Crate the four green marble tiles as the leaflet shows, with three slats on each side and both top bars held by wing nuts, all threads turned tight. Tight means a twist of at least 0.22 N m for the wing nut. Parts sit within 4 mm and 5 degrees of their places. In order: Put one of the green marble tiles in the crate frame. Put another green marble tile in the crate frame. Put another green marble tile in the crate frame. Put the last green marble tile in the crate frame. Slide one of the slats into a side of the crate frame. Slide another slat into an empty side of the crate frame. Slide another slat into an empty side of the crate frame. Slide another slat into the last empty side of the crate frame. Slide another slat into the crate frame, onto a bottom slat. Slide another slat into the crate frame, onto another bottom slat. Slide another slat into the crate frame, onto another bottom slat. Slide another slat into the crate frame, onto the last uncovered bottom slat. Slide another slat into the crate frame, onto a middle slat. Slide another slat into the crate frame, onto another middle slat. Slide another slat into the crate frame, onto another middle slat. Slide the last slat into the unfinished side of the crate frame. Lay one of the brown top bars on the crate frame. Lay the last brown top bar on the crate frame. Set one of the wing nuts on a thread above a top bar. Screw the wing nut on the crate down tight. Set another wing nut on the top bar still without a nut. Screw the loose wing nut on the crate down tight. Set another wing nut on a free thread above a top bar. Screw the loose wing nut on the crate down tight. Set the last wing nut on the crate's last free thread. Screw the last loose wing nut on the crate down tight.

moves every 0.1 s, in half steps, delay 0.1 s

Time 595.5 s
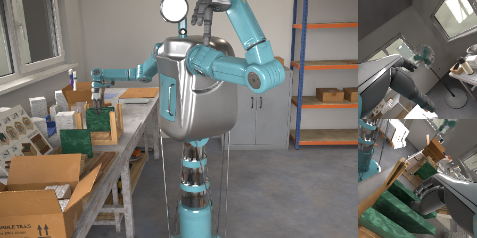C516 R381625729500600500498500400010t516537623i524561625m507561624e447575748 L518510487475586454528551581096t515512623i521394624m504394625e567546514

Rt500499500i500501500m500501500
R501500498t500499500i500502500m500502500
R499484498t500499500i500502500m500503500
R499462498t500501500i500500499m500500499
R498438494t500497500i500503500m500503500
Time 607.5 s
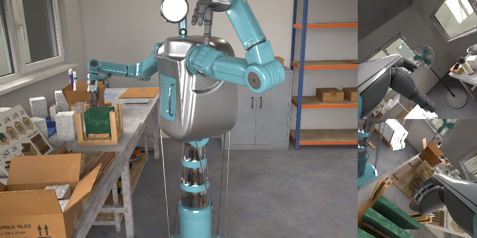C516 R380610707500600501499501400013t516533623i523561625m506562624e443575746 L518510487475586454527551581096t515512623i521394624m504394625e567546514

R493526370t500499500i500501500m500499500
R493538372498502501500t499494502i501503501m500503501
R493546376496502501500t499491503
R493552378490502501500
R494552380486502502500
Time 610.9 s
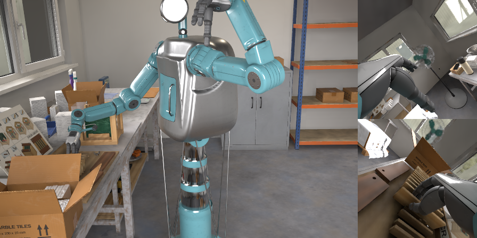C516 R375654617499597474495474404012t515533624i524560625m506561625e433600689 L518511487475586455527551581096t515512623i521394624m504394625e567546514

R500500500t500504500i500495500m500496500
Rt500504500i500495500m500496500
Rt500499500i500499500m500496500
Rt500503499i499499499m500500499
Rt501509497i499497498m500499498
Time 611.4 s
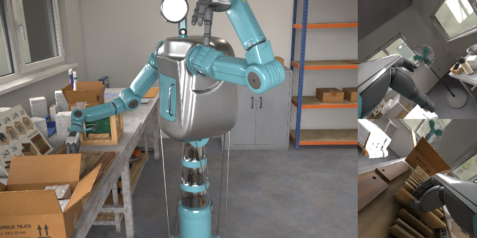C516 R375654617499597474495474404007t515535625i524557625m506557625e433600689 L518511487475586455527551581096t515512623i521394624m504394625e567546514

Rt501514495i499495498m500497498
Rt501513495i499494498m500495498
R500498500t501512496
R500494500504500501500i498493498m499494498
R499488498510500499500
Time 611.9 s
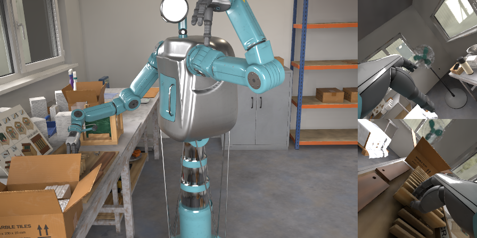C516 R375654618499597475495475403005t515538624i524557625m506557625e433600690 L518511487475586455527551581096t515512623i521394624m504394625e567546514

R499480496520500499500
R498474494531502498500
R499466498527508499500
R501458504516516500500
R501454520510526499500
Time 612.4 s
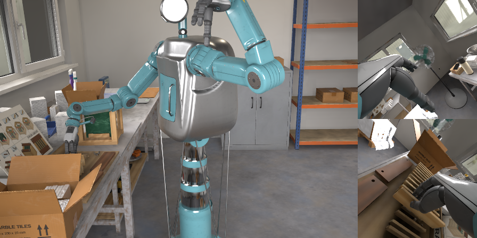C516 R375646618499600494489494401005t515537624i523556625m506557625e430597690 L518511487475586455528551581096t515512623i521394624m504394625e567546514

R500452539510536499500
R499448558506546500500
R498444573502554499500
R498440579498558501500
R498440581499558502500
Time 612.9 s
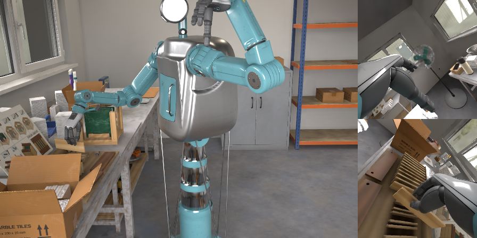C516 R375632633498600499450498414005t515537624i523556625m506557625e435599706 L518511487475586455528551581096t515512623i521394624m504394625e567546514

R498440579501558502500
R498438579501558502500
R498438579501558502500
R498440579501558502500
R498440579501558502500
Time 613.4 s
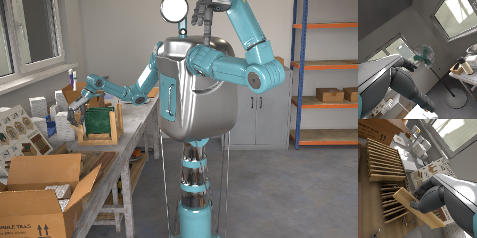C516 R374616654495600501413496450005t515537624i523556625m506557625e440599716 L518511487475586455527551581096t515512623i521394624m504394625e567546514

R498440579502558501500
R497444583502558501500
R495450586502558499500
R496460590502558499500
R497470594502558501500
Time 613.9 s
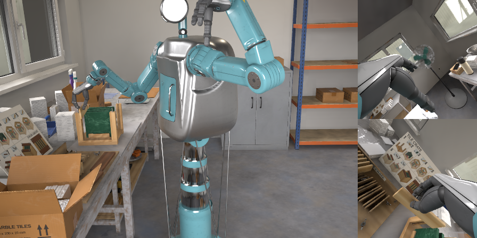C516 R374603677495600504400495501005t515537624i523556625m506557625e440597720 L518511487475586455527551581096t515512623i521394624m504394625e567546514

R496482596502558501500
R497492598504558499500
R495498600504558499500
R495500600504558499500e504486524
R496502596504556499500e498442571
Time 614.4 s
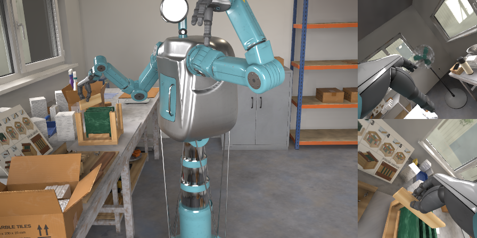C516 R373600703498600508414494551005t515537624i523556625m506557625e441595725 L518511487475586455527551581096t515512623i521394624m504394625e567546514

R496502594504554499500e494402603
R497500600504556499500e494392597
R496500602502558501500e495404569
R495498600502558501500e496418549
R495498599502558499500e494430533
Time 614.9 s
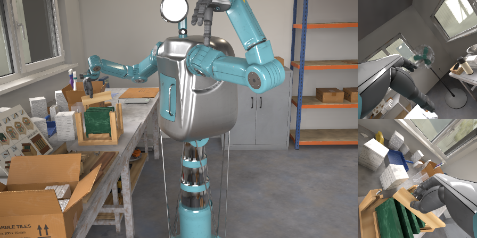C516 R372600729503599511449492586005t515537624i523556625m506557625e440571745 L518511487475586455527551581096t515512623i521394624m504394625e567546514

R495498599502558499500e490444519
R497500598502556499500e488456509
R496502588502550499500e490472503
R497504575502542499500e487480497
R498516554502526499500e494486500
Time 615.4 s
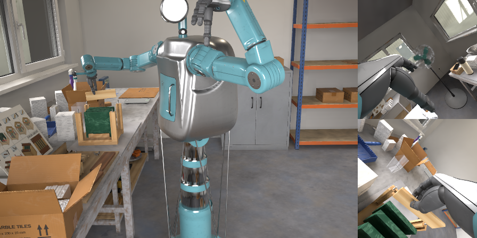C516 R371601752508599509494491599005t515537624i523556625m506557625e437560748 L518511487475586455527551581096t515512623i521394624m504394625e567546514

R499526535e499492502
R501522518t500511496i499494498
R502510506500500500500
R500500500
hold
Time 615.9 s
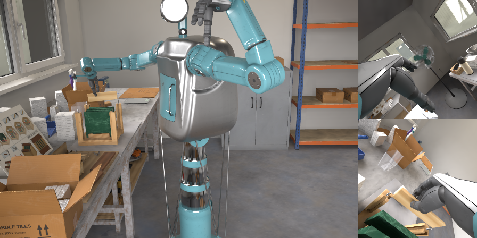C516 R371604757509599509499491600005t514537624i524556625m506557625e437559748 L518511487475586455527551581096t515512623i521394624m504394625e567546514

hold
R498512499501502502500
R497522497501504504500
R497522497
R498516499
R498514501
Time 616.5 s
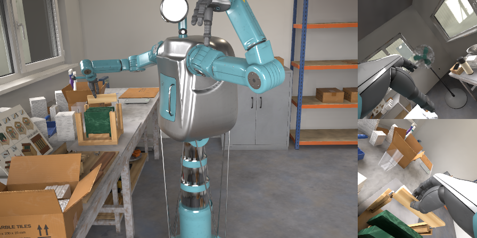C516 R371608757507599510501490600005t514537624i524556625m506557625e437562747 L518511487475586455527551581096t515512623i521394624m504394625e567546514

R498512501
R498508501
R498506499
R498508501
R500512500501500502500
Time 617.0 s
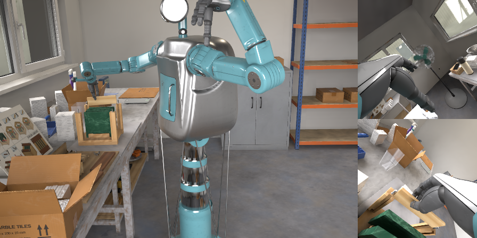C516 R370611757508599510501490600005t514537624i524556625m506557625e437563747 L518511487475586455527551581096t515512623i521394624m504394625e567546514

R502518499501500504500
R502522499500500506500
hold
R500506500
hold
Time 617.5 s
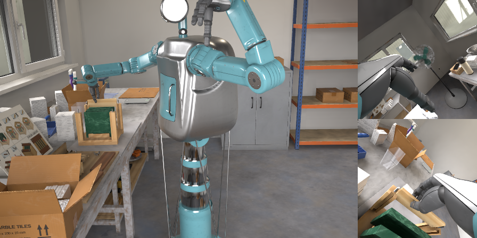C516 R370614757504599510501490600005t514537624i524556625m506557625e438564747 L519511487475586455527551581096t515512623i521394624m504394625e567546514

hold
hold
R498510501494500502500
R496518499488500501500
R496524501480498501500t503511497i499495498m500494497
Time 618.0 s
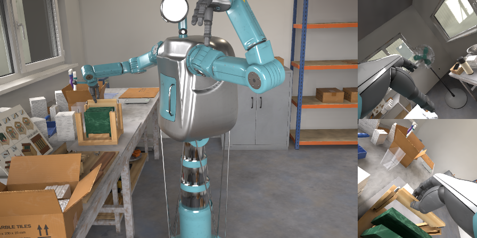C516 R370616757504600507502493600005t514537624i524556625m506557625e439564748 L518511487475586455527551581096t515512623i521394624m504394625e567546514

R497526503472498503500
R497528505466498505500
R497534505464498505500
R497546505468498504500
R497558503474498503500
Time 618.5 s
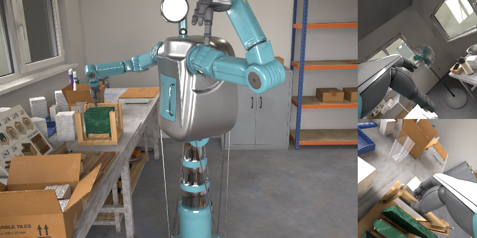C516 R370623757501598481500519598005t514536624i523556625m506556624e442562751 L519511487475586455527551581096t515512623i521394624m504394625e567546514

R496570501
R498574499494500502500t504513496
R497572497
R497564497
R497554497
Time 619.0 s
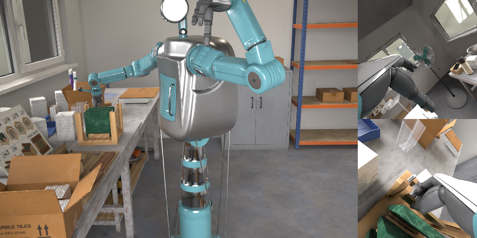C516 R370640758501596473500527596005t514536624i523556625m506556624e442571747 L519511487475586455527551581096t515512623i521394624m504394625e567546514

R497546497
R497536497
R497528497
R497516497
hold
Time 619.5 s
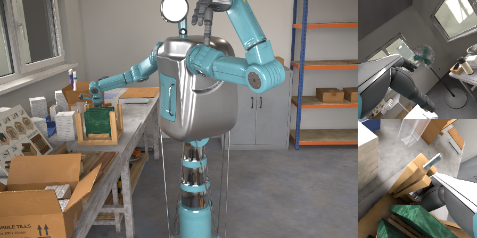C516 R370649758500596473499527596005t514536624i523556625m506556624e441575744 L519511487475586455527551581096t515512623i521394624m504394625e567546514

R497504497m500496499
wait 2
R496502499t502507498i500498499m500498499
R496500501t501500500i500499500m500500499
R496482501t500499500i500501500m500501500
R498456501t500499500i500502500m500502500
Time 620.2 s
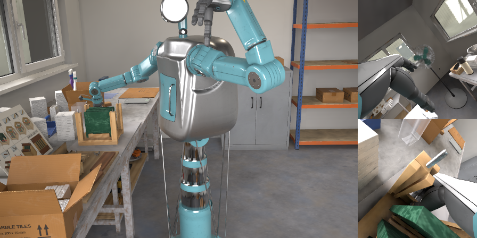C516 R370648758500596473499527596008t514534625i524557625m506557624e441574744 L518511487475586455527551581096t515512623i521394624m504394625e567546514

R500428500t500498500i500502500m500502500e508456529
R500408500t500498500i500503500m500503500
R501390502i500503500
R500380500500496500500t501499500i500503500m500503501
R500392494502478499500t501499500m500503501
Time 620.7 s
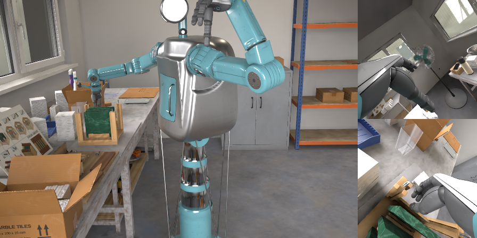C516 R370623758500596473498527596014t514532625i524561625m506560624e443560752 L518510487475586454527551581096t515512623i521394624m504394625e567546514

R500416484506460500500i500502501
R499444465509448502500
R499466447511444501500i500501500
R501484434509442502500e498424501
R503494431509442504500e499434498
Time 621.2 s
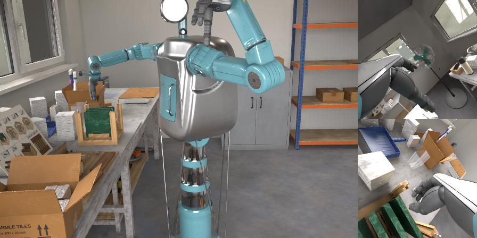C516 R370610748509598483456519588017t514531625i524563625m506563625e445540756 L518511487475586454527551581096t515512623i521394624m504394625e567546514

R503498431508442506500e501450498
R503500431506442507500
R501500432506442507500
R501500432506442509500
R503500431504442509500
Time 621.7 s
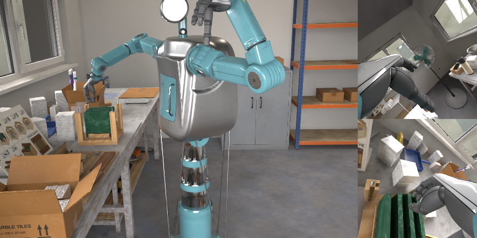C516 R371610731508600495417509555017t514531625i524563625m506563625e446532755 L518511487475586454527551581096t515512623i521394624m504394625e567546514

R505500431503442510500
R503500431503442510500
R503502433503442510500
R503502431500442508500
R502502429499446504500
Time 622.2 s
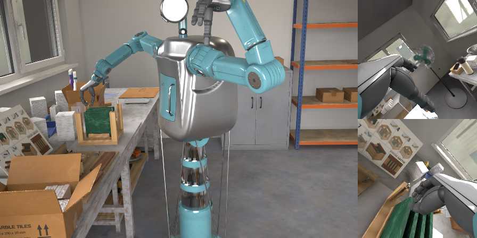C516 R371610713501600501400501505017t514531625i524563625m506563625e446530755 L518511487475586455527551581096t515512623i521394624m504394625e567546514

R501504425499462502500
R502510429498482501500
R503512431500492500500
R503518417
R504528389500498500500
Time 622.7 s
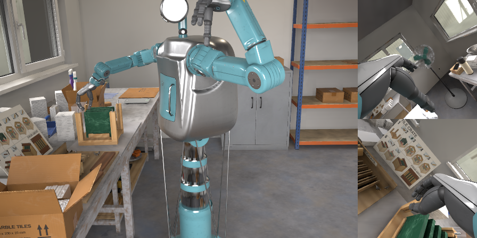C516 R372612694500600500401500486017t514531625i524563625m506563625e445562752 L518510487475586455528551581096t515512623i521394624m504394625e567546514

R503538375500488500500
R504542381500470500500
R505542393499456502500
R505540401496448507500
R504538406492444510500
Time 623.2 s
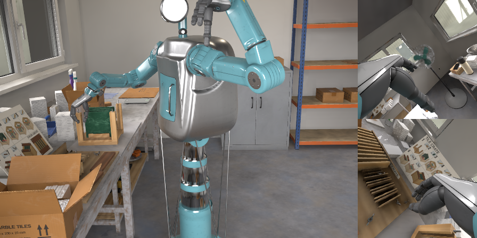C516 R373622664498600500409498459017t515531625i524563625m506563625e437583735 L518510487475586454527551581096t515512623i521394624m504394625e567546514

R505538408492442510500
R505540408490442511500
R505538408490442509500
R504538410490442509500
R503538408489442507500
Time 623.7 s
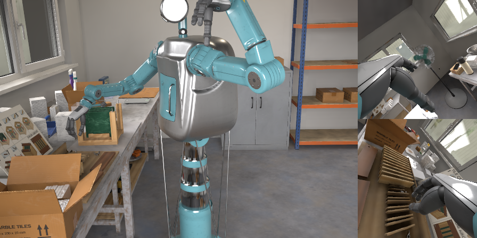C516 R374632639492599489442487419017t514531625i524563625m506563625e432588723 L518511487475586455527551581096t515512623i521394624m504394625e567546514

R503540408487442505500
R502540411487442505500
R502540419489448505500
R502538429490454503500
R502538446492466502500
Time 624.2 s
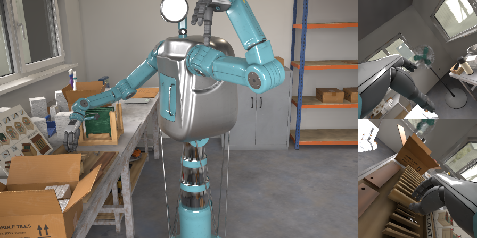C516 R375643617497597476486476404017t514531625i524563625m506563625e425590702 L518511487475586455527551581096t515512623i521394624m504394625e567546514

R501540463496480501500
R501534479
hold
R499504498
hold
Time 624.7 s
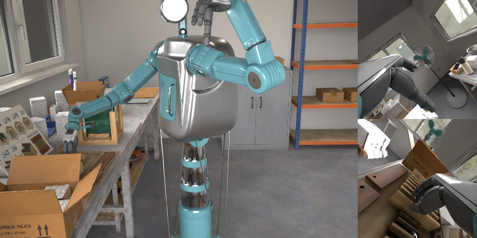C516 R375649611499597475495475403017t514531625i524563625m506563625e425592693 L518510487475586455527551581096t515512623i521394624m504394625e567546514

hold
R500508500
R500518500499500502500
R500522500
R500518500
R501514502
